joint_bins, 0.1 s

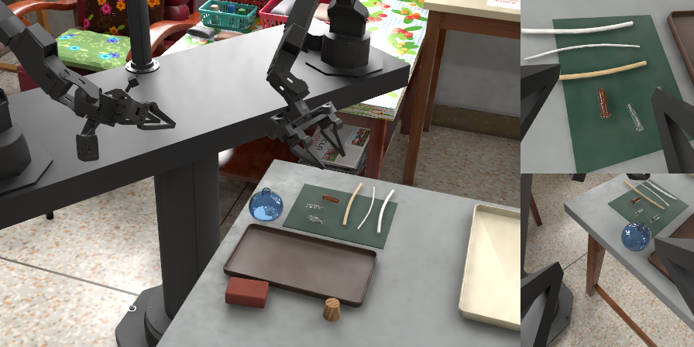R joints 26 -15 144 83 40 43, 295 -212 207, 22 81 -54, 94 -2 34, 66. L joints 60 36 90 120 -54 108, 440 93 97, 72 14 -67, 20 -98 0, 66. Camera 1328 -737 860, -67 49 -55, 58 81 2

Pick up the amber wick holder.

128 128 128 128 128 128 255 126 138 110 139 117 125 255
